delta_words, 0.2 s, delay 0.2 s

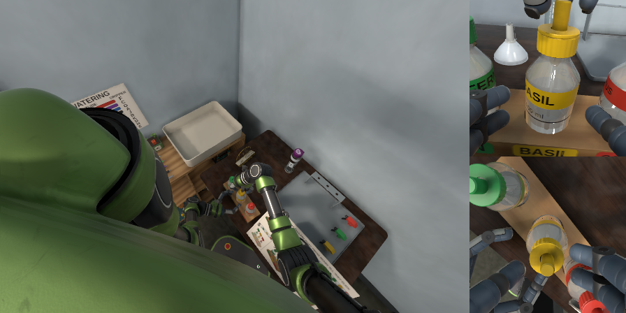R 38 872 322, 0 100 1, 100 0 -2, 38, tips 0 -28 145, 12 27 147, -12 27 146. L -2 959 299, 80 30 52, 55 0 -84, 66, tips 0 42 145, 12 -41 147, -12 -41 146. Base. Camera 1043, 0 86 52, 100 0 0

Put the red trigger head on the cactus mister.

R right 76 up 36 away 28 tipaway 19 ccw 22 tipright 10 close 3t500501500i500499500m500498500 L left 70 up 61 away 40 tipnear 8 ccw 4 tipleft 8 open 1t500501500i500500500m500500500 B500500500
